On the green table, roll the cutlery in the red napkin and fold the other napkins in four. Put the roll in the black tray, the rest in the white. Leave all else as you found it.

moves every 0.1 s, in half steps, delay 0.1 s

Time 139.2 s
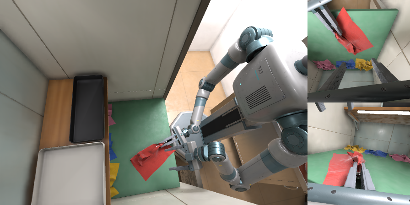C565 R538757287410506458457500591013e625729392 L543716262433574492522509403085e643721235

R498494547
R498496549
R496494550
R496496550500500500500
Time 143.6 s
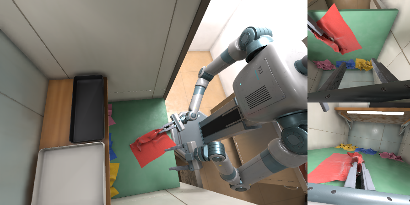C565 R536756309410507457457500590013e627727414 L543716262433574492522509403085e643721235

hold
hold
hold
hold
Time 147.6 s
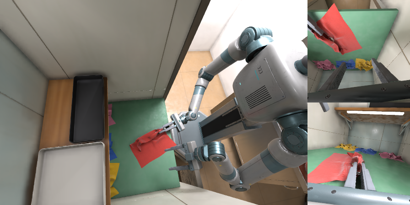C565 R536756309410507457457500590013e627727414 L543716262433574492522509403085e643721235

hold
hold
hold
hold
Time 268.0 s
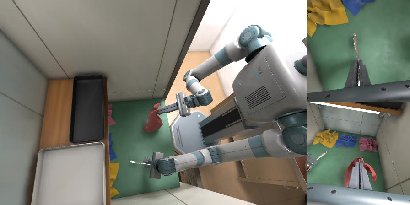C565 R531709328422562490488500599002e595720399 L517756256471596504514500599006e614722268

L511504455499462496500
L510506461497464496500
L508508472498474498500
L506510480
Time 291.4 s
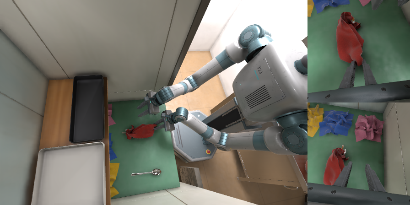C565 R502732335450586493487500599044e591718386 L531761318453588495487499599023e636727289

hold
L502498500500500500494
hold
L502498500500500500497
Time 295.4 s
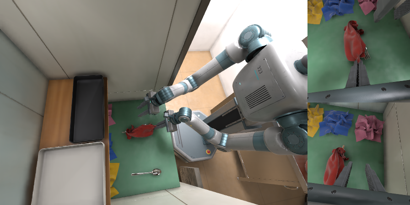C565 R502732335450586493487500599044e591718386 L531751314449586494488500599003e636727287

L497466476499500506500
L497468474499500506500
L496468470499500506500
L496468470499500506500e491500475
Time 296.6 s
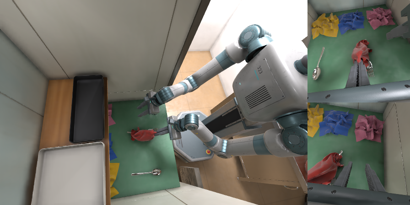C565 R502732335450586493487500599044e591718386 L528734300439579492487500599003e634728277

L496470470499500506500
L497478478
L500486490499500504500
hold
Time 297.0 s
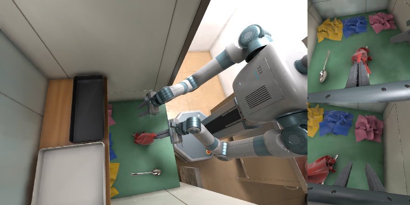C565 R502732335450586493487500599044e591718386 L527729294437577492488500599003e633727274

hold
hold
hold
hold
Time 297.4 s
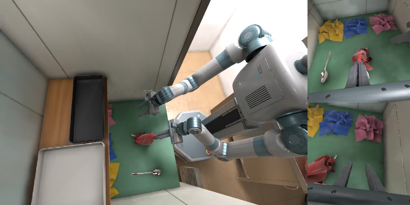C565 R502732335450586493487500599044e591718386 L527729294436576492487500599003e633728274

hold
hold
hold
hold
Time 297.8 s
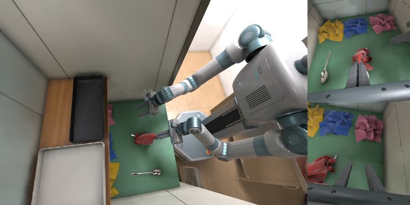C565 R502732335450586493487500599044e591718386 L527729294436576492487500599003e633728274

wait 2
L492494491502500500500
L482488481502500498500
L472484475
L472484473
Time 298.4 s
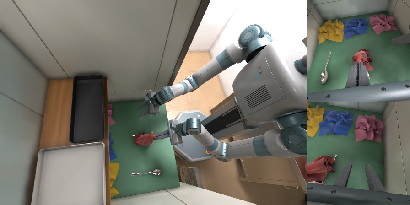C565 R502732335450586493487500599044e591718386 L525728293436577492487500599003e631727273

L472484473500500498500
R504498499 L472484475
R511500492 L472484475500500498500
R519502482 L474486475
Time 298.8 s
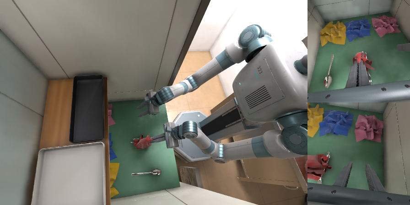C565 R502732335450586493487500599044e591718386 L519726288437578492488500599003e625726271

R525504474 L474488473500500498500
R527504472 L474494473
R527506472 L474498473502500498500
R525506474 L476504474501500496500
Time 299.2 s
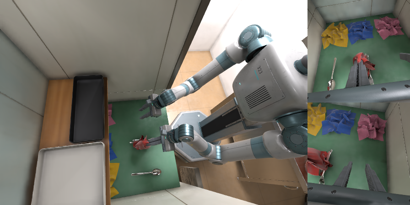C565 R505733331450586493487500599044e594719383 L514724283439578492488500599003e619724268

R525506474 L476510474501500496500
R525504474 L476512474501500496500
R527504474 L478516474501500496500
R527504474 L478518474501500494500
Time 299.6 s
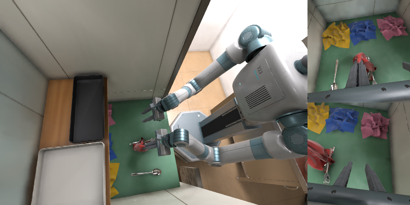C565 R509735326450586493487500599044e597720380 L509726278441580493488500599003e615722266

R527506474 L478518474
R527506472 L478516474499500496500
R525506474 L478518474499500496500
R525504474 L478518472501500494500
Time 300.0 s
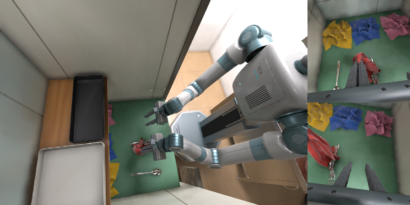C565 R514736321450586493487500599044e600721377 L505729273443582493488500599003e612721263

R527504474 L478518472
R527504474 L478518474501500496500
R525506474 L479518476501500496500
R525506474 L478518474501500494500
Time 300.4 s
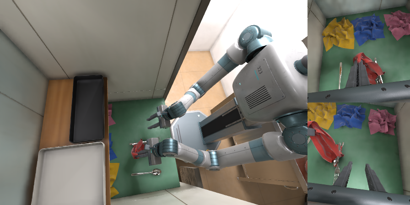C565 R518737316450586493488500599044e603721374 L501733268446584494488500599003e609719260

R525506474e504500489 L478516474
R526504476e493498497 L479516476499498496500
R517502484e490496502 L486510484499498496500
R509500494e492496502 L494502493500500498500
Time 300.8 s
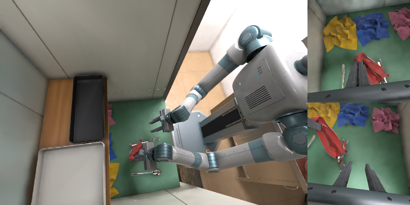C565 R523738311450586494487500599044e604722372 L496737263449586494488500599003e606717258

hold
hold
R502498502500500500500
hold
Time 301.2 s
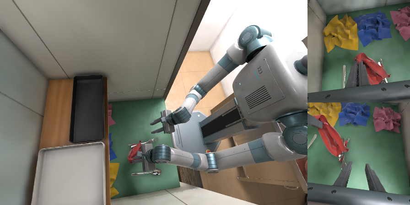C565 R524739310450586493487500599044e604721373 L495738262450586494488500599003e605716258

hold
L501498504
hold
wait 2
R501510487501496496500
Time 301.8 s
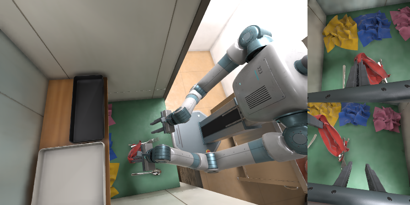C565 R524739310450586494487500599044e604721372 L495738262450586494488500599003e605716258

R502522473502492491500e478492494
R504532462502488489500e474488491
R504534462502488489497e476488491
R506534462502488489500e472488494
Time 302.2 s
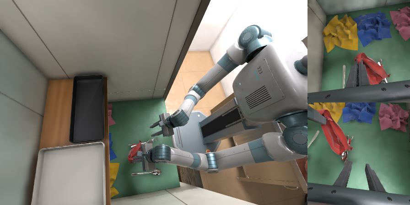C565 R524743305455589493483499598044e601720371 L495738262450586494488500599003e605716258

R504532462502488489500e463484498
R505532464502486489500e465484497
R504532469500488490500
R503532475498492492500
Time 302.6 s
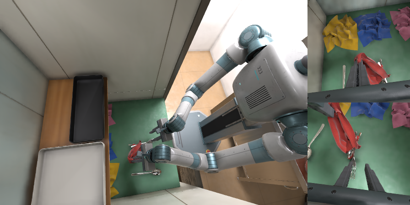C565 R524750298461592491475499597041e596718370 L495738262450586494488500599003e605716258

R500532480499496496500
R499530486
R498526492
R497524496
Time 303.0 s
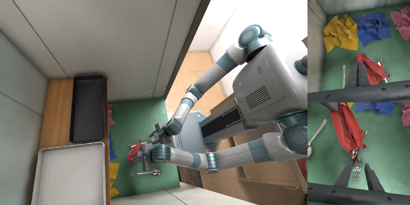C565 R524756294464593490472500596041e595717368 L495738262450586494488500599003e605716258

R498520498
R498518500
R500514502
R500508502
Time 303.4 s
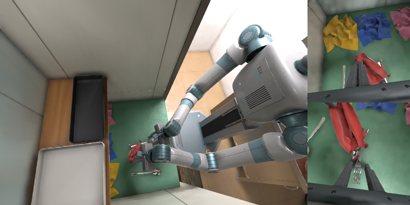C565 R523760294464593490472500596041e596717368 L495738262450586494488500599003e605716258

R500502502
hold
hold
R502498502500500500460
hold
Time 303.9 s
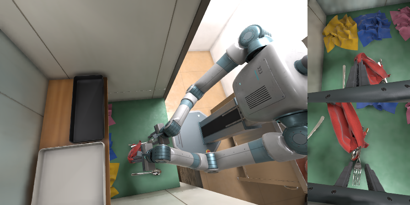C565 R523761294464593490472500596041e596717368 L495738262450586494488500599003e605716258

hold
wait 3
R505498503 L500498502
R509496504 L498500502
R511496506 L496500503
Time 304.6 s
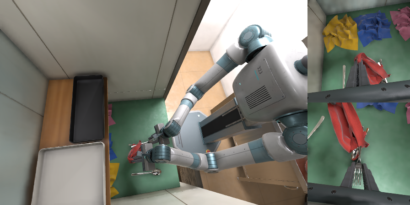C565 R524761294464593490472500596024e596717368 L495738262450586494488500599003e605716258

R513496505 L495500503
R515496505 L495500503
R515496505 L495502503
R515496505 L495502503
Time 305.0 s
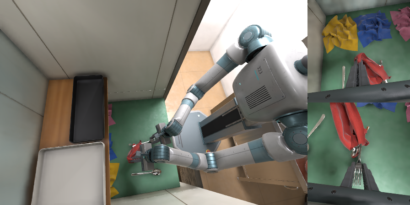C565 R526760294464593490472500596024e597718369 L494738262450586494488500599003e604716258

R513496505 L495502503
R513496505 L495500503
R513496505 L495502503
R516496507 L495502503
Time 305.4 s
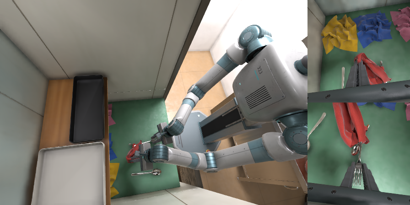C565 R528760295464593490472500596024e599719370 L493739263450586494488500599003e603716258

R516496507 L495500503
R515496505 L495500503
R513496505 L494500501
R513496505 L494502501
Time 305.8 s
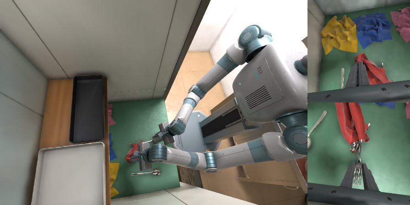C565 R531760296464593490472500596024e601720371 L491740263450586494488500599003e603715259

R514496507 L494500501
R516496507 L495500503
R516496507 L495500503
R515496505 L496502503
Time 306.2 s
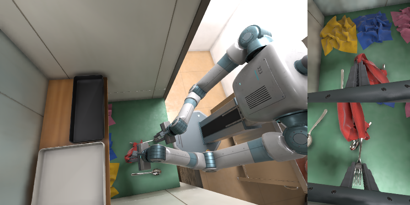C565 R533759297464593490472500596024e602721371 L490740263450586494488500599003e602715259

R515496505 L496502503
R515496505 L495502503
R515496505 L495500503
R516496507 L495500503
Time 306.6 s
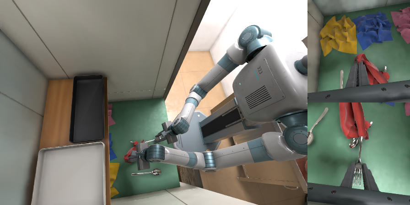C565 R535759297464593490472500596024e604721372 L489741263450587494488500599003e601715259

R516496507 L494500501
R516496507 L494500501
R515496505 L494500501
R515496505 L495502503
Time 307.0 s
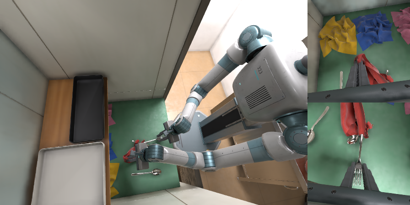C565 R538758298464593489472500596024e606722373 L488742263450587494488500599003e600714259

R516498507e499502506 L492500502
R514498507 L494500501
hold
hold
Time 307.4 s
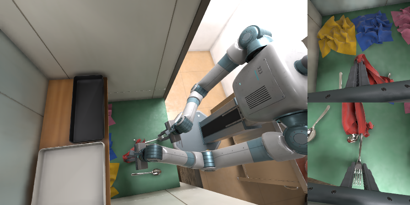C565 R540758298463592489472500596024e606723374 L487743264451587494488500599003e600714260

L498494498
hold
hold
hold
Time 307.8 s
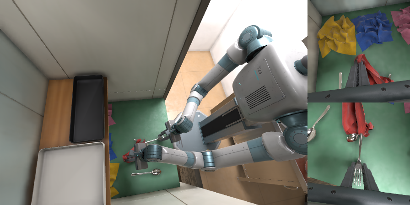C565 R540758298463592489472500596024e606723375 L487743264451587494488500599003e599714260

hold
hold
hold
hold
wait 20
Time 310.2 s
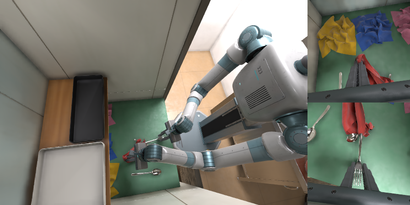C565 R540758298463592489472500596024e606723375 L487743264451587494488500599003e599714260

hold
hold
hold
hold
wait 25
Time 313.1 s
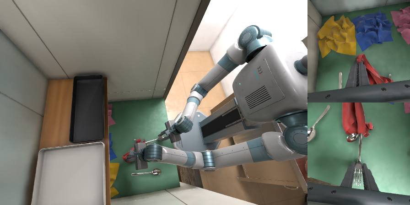C565 R540758298463592489472500596024e606723375 L487743264451587494488500599003e599714260

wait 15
R507498505
R511498506
R516498507
R518498506
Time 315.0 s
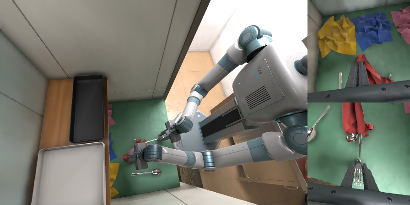C565 R540758298463592489472500596024e607723375 L487743264451587494488500599003e599714260

R520500506
R518500506 L498494498
R518500508
R520500508
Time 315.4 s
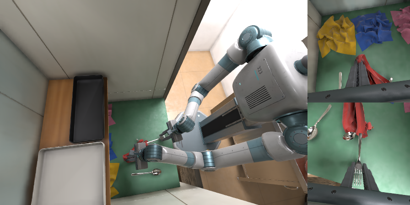C565 R542757299463592489472500596024e608723375 L487743264451587495489500599003e599714260

R521500510
R522500510
R522502510
R522502510
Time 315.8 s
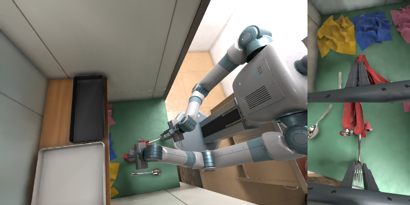C565 R544757299462592488472500596024e610724376 L487743264451587495489500599003e600714260

R522502510
R520498506
R520498506
R520500506
